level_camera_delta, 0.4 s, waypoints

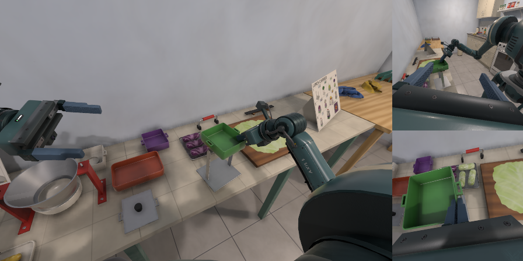R 174 408 477, -40 70 59, 83 0 56, 3. L -233 208 270, 98 15 12, 9 22 -97, 110. Base. Head -25 38. Camera 626, 0 62 79, 100 0 0

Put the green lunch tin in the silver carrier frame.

R500525500500500500497 L500500500 B500500500
